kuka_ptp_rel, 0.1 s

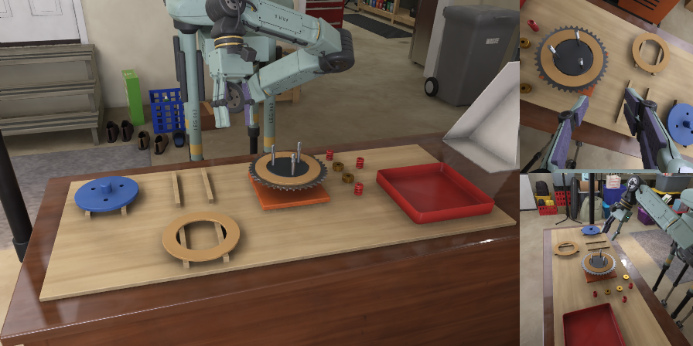R joints -50 116 55 111 76 101 -91, 664 -94 157, 43 -1 -90, 34 -93 17, 56. Torso joints 604. Base. Camera 1520 -257 520, -84 21 -50, 24 97 1

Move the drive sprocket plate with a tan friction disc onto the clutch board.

PTP_REL {A1 -4.27, A2 -1.22, A3 -1.42, A4 2.28, A5 0.53, A6 -1.15, A7 -9.38}
